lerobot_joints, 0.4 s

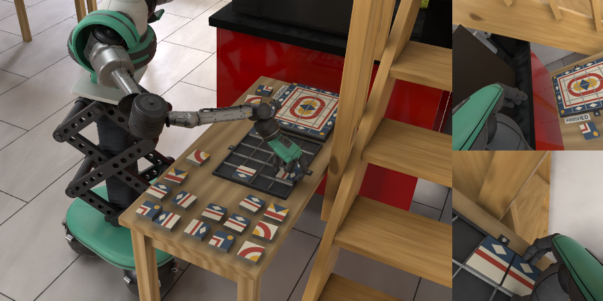R joints 74 52 -78 88 41 -62 66, 625 -293 28, 0 0 -100, 94 -33 0, 55, tips 15 10 124, 24 80 126, 6 80 126, -10 43 56, -22 42 50. L joints 85 61 -33 114 72 -107 39, 478 275 382, 0 0 -100, -100 0 0, 96, tips 15 12 123, 21 -106 124, 4 -106 125, -13 -107 122, -28 -104 102. Torso joints 211. Camera 624 -1619 1081, -12 79 -60, 99 15 1
{"right_j1.pos": 73.7, "right_j2.pos": 52.4, "right_j3.pos": -78.2, "right_j4.pos": 87.8, "right_j5.pos": 41.0, "right_j6.pos": -61.7, "right_j7.pos": 65.6, "right_grip.pos": 57, "right_thumb_x.pos": 14.9, "right_thumb_y.pos": 10.1, "right_thumb_z.pos": 124.5, "right_index_x.pos": 24.0, "right_index_y.pos": 79.8, "right_index_z.pos": 125.7, "right_middle_x.pos": 6.5, "right_middle_y.pos": 79.7, "right_middle_z.pos": 125.9, "right_ring_x.pos": -10.3, "right_ring_y.pos": 42.9, "right_ring_z.pos": 55.6, "right_little_x.pos": -22.4, "right_little_y.pos": 41.9, "right_little_z.pos": 50.4, "left_j1.pos": 84.6, "left_j2.pos": 60.7, "left_j3.pos": -33.1, "left_j4.pos": 114.3, "left_j5.pos": 72.4, "left_j6.pos": -106.8, "left_j7.pos": 39.1, "left_grip.pos": 100, "left_thumb_x.pos": 15.1, "left_thumb_y.pos": 12.0, "left_thumb_z.pos": 123.1, "left_index_x.pos": 21.1, "left_index_y.pos": -105.7, "left_index_z.pos": 124.2, "left_middle_x.pos": 4.0, "left_middle_y.pos": -106.2, "left_middle_z.pos": 125.3, "left_ring_x.pos": -12.5, "left_ring_y.pos": -106.9, "left_ring_z.pos": 121.5, "left_little_x.pos": -28.1, "left_little_y.pos": -104.4, "left_little_z.pos": 102.2, "t1.pos": 210.8}

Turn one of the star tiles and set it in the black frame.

{"right_j1.pos": 76.7, "right_j2.pos": 57.5, "right_j3.pos": -78.1, "right_j4.pos": 90.2, "right_j5.pos": 45.6, "right_j6.pos": -61.8, "right_j7.pos": 61.7, "right_grip.pos": 66, "right_thumb_x.pos": 14.8, "right_thumb_y.pos": 7.2, "right_thumb_z.pos": 124.5, "right_index_x.pos": 24.0, "right_index_y.pos": 85.9, "right_index_z.pos": 125.7, "right_middle_x.pos": 6.5, "right_middle_y.pos": 85.8, "right_middle_z.pos": 125.9, "right_ring_x.pos": -10.3, "right_ring_y.pos": 41.2, "right_ring_z.pos": 59.7, "right_little_x.pos": -21.9, "right_little_y.pos": 39.7, "right_little_z.pos": 54.0, "left_j1.pos": 84.7, "left_j2.pos": 60.7, "left_j3.pos": -33.1, "left_j4.pos": 114.3, "left_j5.pos": 72.4, "left_j6.pos": -106.9, "left_j7.pos": 39.1, "left_grip.pos": 100, "left_thumb_x.pos": 15.1, "left_thumb_y.pos": 12.0, "left_thumb_z.pos": 123.1, "left_index_x.pos": 21.1, "left_index_y.pos": -105.7, "left_index_z.pos": 124.2, "left_middle_x.pos": 4.0, "left_middle_y.pos": -106.2, "left_middle_z.pos": 125.3, "left_ring_x.pos": -12.5, "left_ring_y.pos": -106.9, "left_ring_z.pos": 121.5, "left_little_x.pos": -28.1, "left_little_y.pos": -104.4, "left_little_z.pos": 102.2, "t1.pos": 210.7}
